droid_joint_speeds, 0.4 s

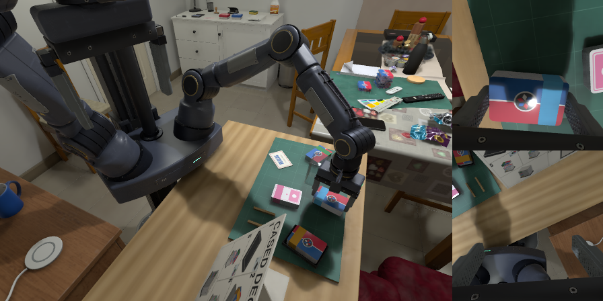R joints -21 17 10 57 -22 115 24, 413 -165 488, 0 0 -100, 0 -100 0, 110. L joints 12 56 15 67 -37 62 -66, 602 246 51, 0 0 -100, -99 -15 0, 87. Torso joints 532. Base. Camera 726 -254 647, -57 48 -67, 67 74 -5

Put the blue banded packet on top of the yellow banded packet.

[0.00, 0.00, 0.00, 0.00, 0.00, 0.00, 0.00, 0.00, -0.07, 0.01, 0.00, -0.02, 0.01, 0.04, 0.04, 0.33, 0.000, 0.000, 0.000, 0.000]
